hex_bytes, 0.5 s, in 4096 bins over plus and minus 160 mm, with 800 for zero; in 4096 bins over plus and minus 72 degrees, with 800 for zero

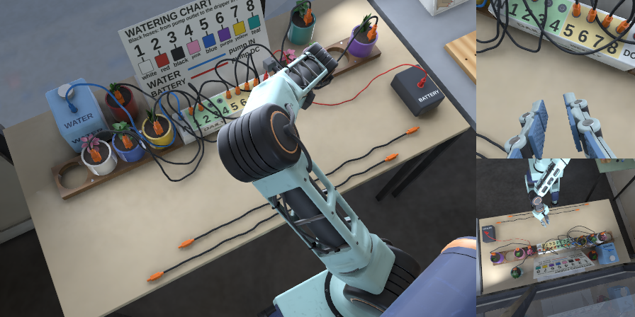R 81 1005 564, -26 96 12, 42 0 91, 25. Base. Camera 1200, -1 92 40, 100 1 0

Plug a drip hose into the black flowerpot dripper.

28FB7968D8235915E3D24800800800
